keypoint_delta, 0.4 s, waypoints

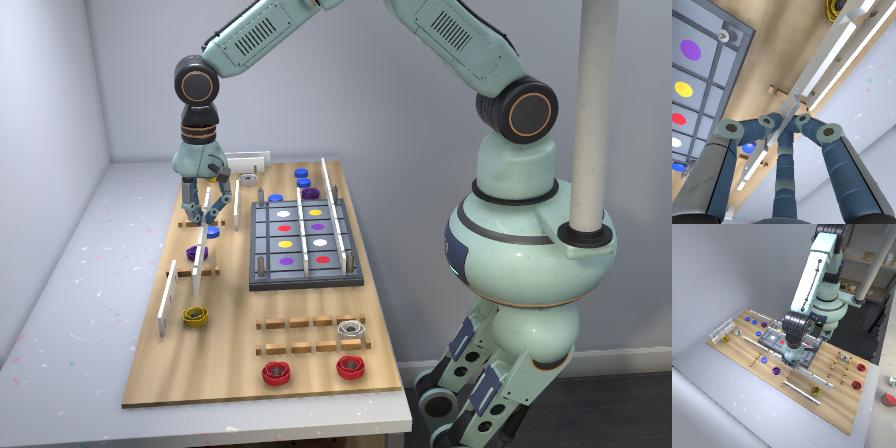R -243 549 1115, -5 100 -1, -99 -5 -10, 0, tips 0 -10 145, 4 5 146, -5 5 145. Base. Camera 685, 0 45 89, 100 0 0

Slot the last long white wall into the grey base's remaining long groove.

R590508639550504505434493494t500540464i460474443m541474445 B500500500
